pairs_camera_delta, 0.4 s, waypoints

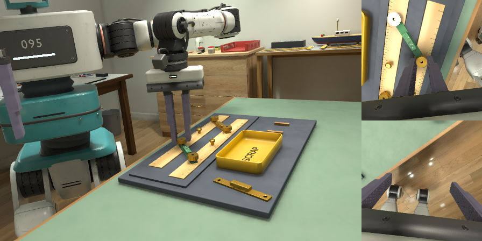R -331 28 477, 10 95 30, -95 18 -25, 128. L 1 38 746, 10 95 30, -98 5 17, 23. Base. Camera 307, -10 -95 -30

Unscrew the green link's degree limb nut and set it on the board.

R: position x=+0 y=+0 z=-1 | L: position x=-1 y=+1 z=-1 rotation rx=-5.3 ry=-51.8 rz=-16.3 grip=-23 | base forward=+0 left=+0 turn_left=+0.0
